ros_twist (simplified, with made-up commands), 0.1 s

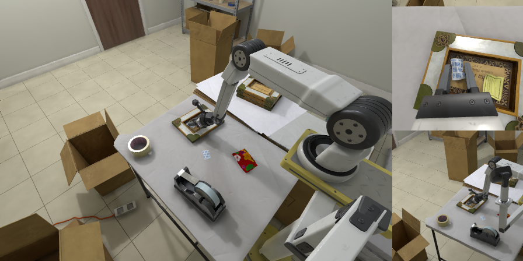R 656 -40 37, 75 16 -64, 21 -98 0, 26. Camera 165 425 763, 46 -46 -76, -71 -70 0

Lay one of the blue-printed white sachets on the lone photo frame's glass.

twist: {linear: {x: -0.194, y: 0.044, z: 0.066}, angular: {x: 0.03, y: 0.00, z: 0.57}}
gripper: {position: 0.028}
